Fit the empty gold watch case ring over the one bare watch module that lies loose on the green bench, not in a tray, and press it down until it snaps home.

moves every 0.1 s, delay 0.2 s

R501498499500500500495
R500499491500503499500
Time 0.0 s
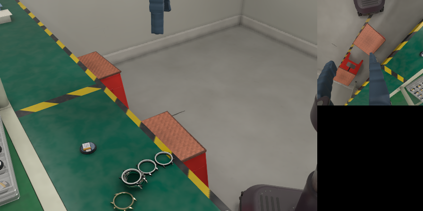C537 R501606469501600500481500402116e543487455

R497501478499508498491
R494503462498513497500
R492504448497518495492
R491505441496520495500
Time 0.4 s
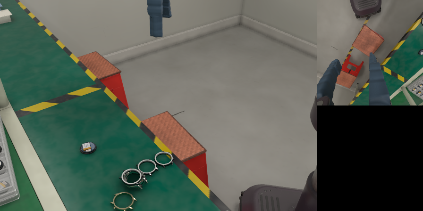C537 R499607460504600498470499405103e540489450

R490505438495521495491
R488505435494523495500
R489506434493523495491
R488505435493523497500
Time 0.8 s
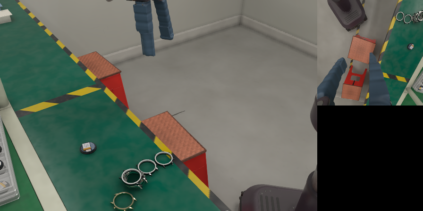C537 R494610433510599490440498420085e533495436

R488505437493523498491
R488506436492523498500
R487506437491523498491
R487505438491522499500
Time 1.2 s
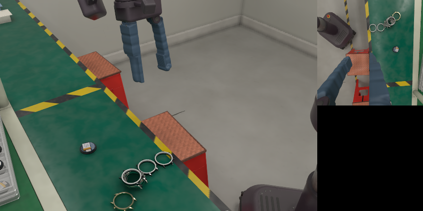C537 R488613405510597478416496446067e529501424

R486505438492523500497
R487508438492523501500
R487510439491523502500
R487514441491523502500
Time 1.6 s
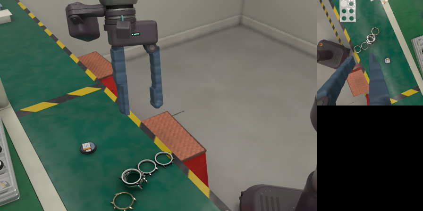C537 R482616377502594465403494477055e527506413

R488518443492523502500
R489522451493521503500
R491526460493519504500
R493525475495516504500
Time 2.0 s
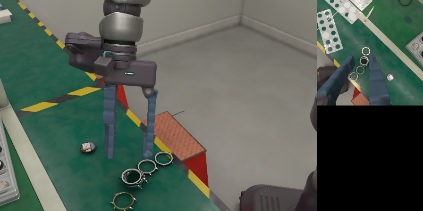C537 R477625352488589457401492511055e529514399

R497522489497512503500
R499513498498507503500
R499504501
R500499501
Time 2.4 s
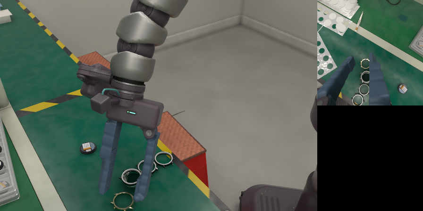C537 R475635345477586455405490529055e530521394

R501498500500500500500
hold
hold
R501504503
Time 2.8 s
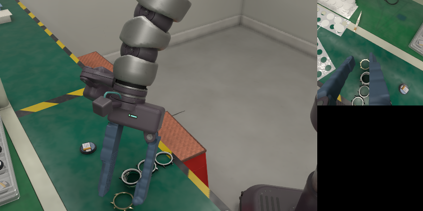C537 R475635345476586455405489530055e530521393

R501513506
R501518506
R501517504
R500513502
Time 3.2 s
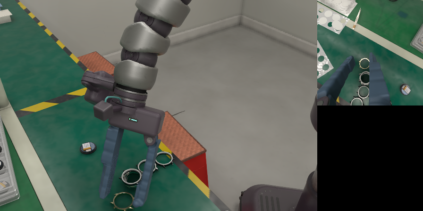C537 R475641347477586455405490530055e529526394

R500508501
R501504501
R501502501500500501474
hold
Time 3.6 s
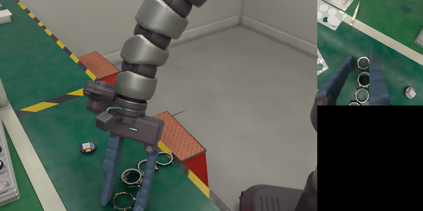C537 R474645347477586455405490530055e528530394

hold
hold
R500501501
hold
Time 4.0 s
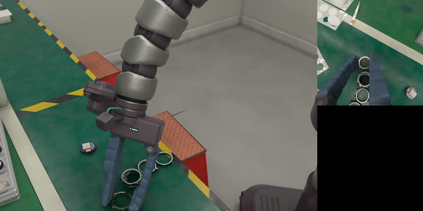C537 R475645347477586455405490530043e528530394

hold
hold
R499492498
R497483495
R494472496
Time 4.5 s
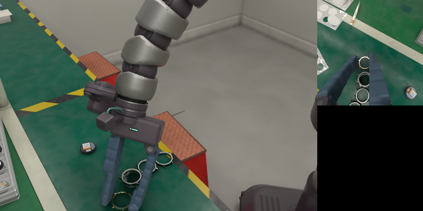C537 R474644347476586455405489530043e529529394

R489466504
R482473522
R476485540
R474494550
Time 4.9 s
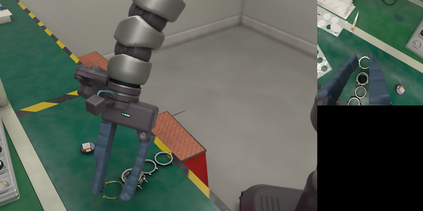C537 R469633349476586456405488530043e528521396

R474497551
R476501550500500500500
R476504549
R480511543
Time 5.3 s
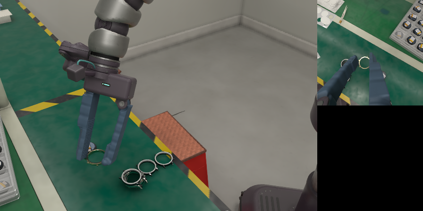C537 R458632371477586455405490529043e522527412

R484515534
R491516520
R496513509
R500508503
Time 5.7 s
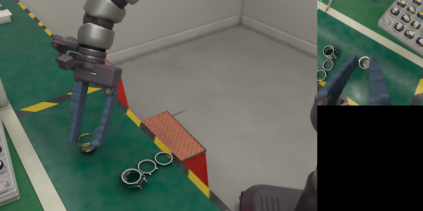C537 R450638386477586455405490529043e519539422

hold
hold
R501498500
hold
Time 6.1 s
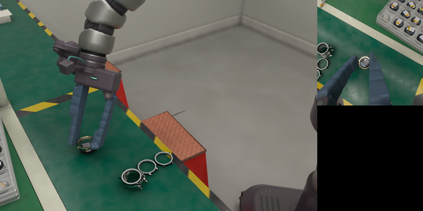C537 R450641387476586455405489530043e519541422

hold
R501497501
R502496501
hold
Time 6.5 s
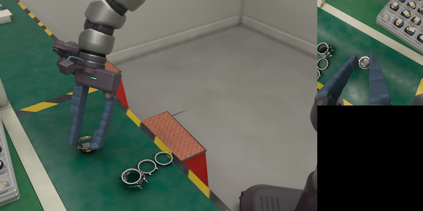C537 R450641387476586455405489529043e519541422

hold
hold
hold
R501500500
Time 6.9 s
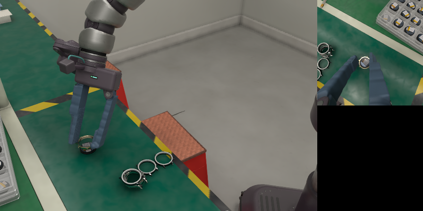C537 R450641387476586455405489529043e519540422

R501502499
R501504499
R501503500
R501502501
R501502501
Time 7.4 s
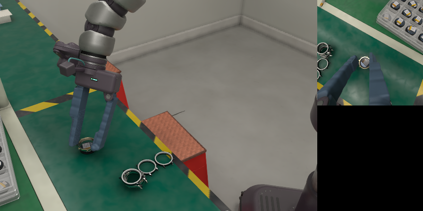C537 R450643386477586455405489529043e519542422

hold
hold
hold
R501500500500500501500
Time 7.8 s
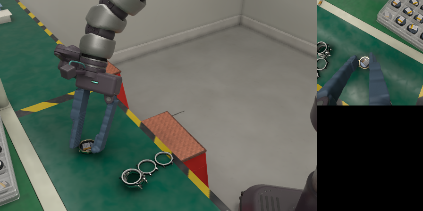C537 R450644386476586455405489530043e519543422

R501503500
R501504500
R501506500501500501500
R501507500501500502500
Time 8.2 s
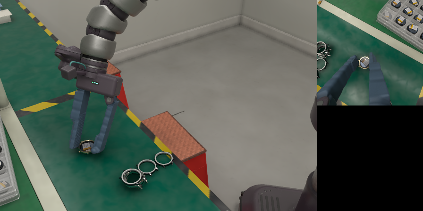C537 R450644386476586455405489530043e519544422

R501507500
R501508500
hold
R501506500
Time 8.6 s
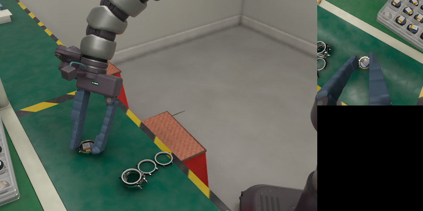C537 R450644386476586455405489530043e519544422

R501503500500500501500
R501500500500500500500
R501496500
R501492500
R502490500
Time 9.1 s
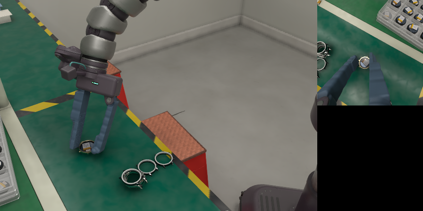C537 R450644386476586455405489530043e519544422

R502493500
R501496500
hold
hold
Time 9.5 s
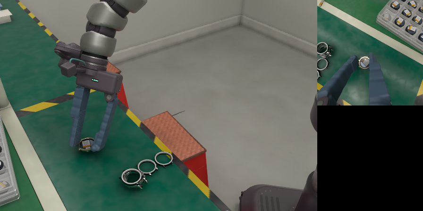C537 R450642386476586455405489530043e519541422

R501501500
R501504500
R501504501
R501502501500500500512
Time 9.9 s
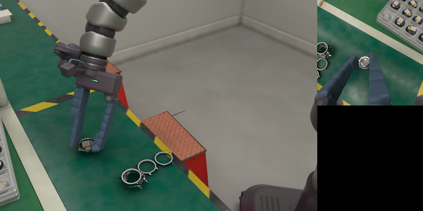C537 R450643386476586455405489530043e519542422

hold
R501499500
hold
R501498500500500500506
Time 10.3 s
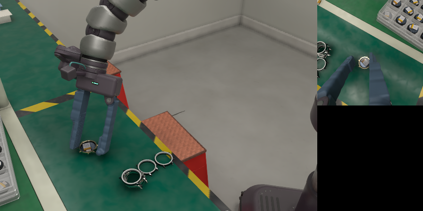C537 R450644386476586455405489530055e519544422

R500492501
R499485502500500500506
R500475505
R503467508499500500504
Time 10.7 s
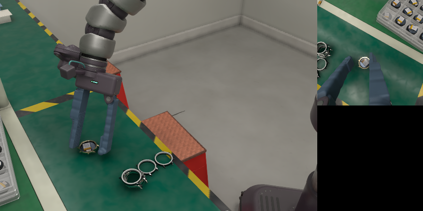C537 R450642387476586455405489530067e519541422

R505462514
R506462518
R506468517
R505479513
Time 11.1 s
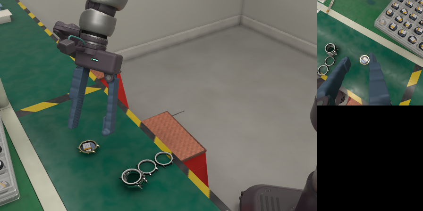C537 R451627392475586455405488530071e521527427

R502488507
hold
hold
hold
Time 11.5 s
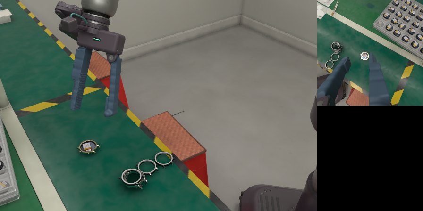C537 R453621395476586455405489530071e522522429

hold
hold
hold
hold
